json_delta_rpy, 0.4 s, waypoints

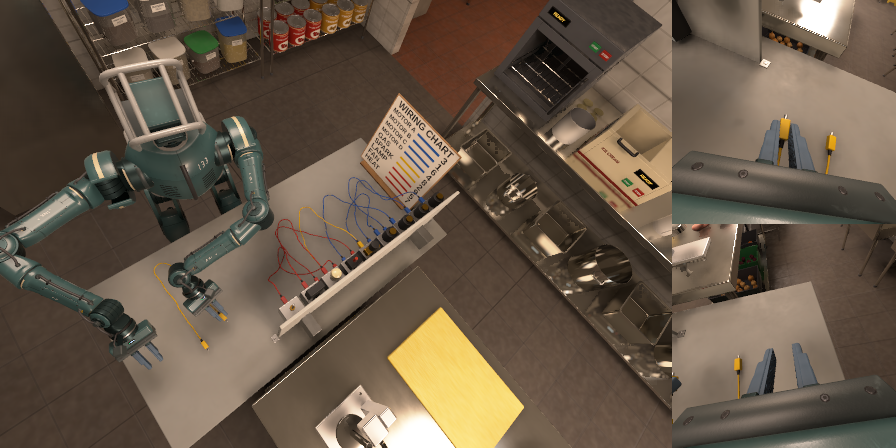R 604 -291 120, 72 16 -67, 21 -98 0, 24. L 557 -73 75, 68 28 -68, 38 -92 1, 13. Base. Camera 781 0 1267, -27 34 -90, 47 86 19

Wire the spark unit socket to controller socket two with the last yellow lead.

{"right": {"position": {"x": -14.6, "y": 46.6, "z": -16.6}, "rotation": {"roll": 0.1, "pitch": -0.1, "yaw": 1.3}}, "left": {"position": {"x": -63.6, "y": 22.4, "z": 48.2}, "rotation": {"roll": 0.0, "pitch": 0.4, "yaw": -1.1}, "grip": 0.00}}
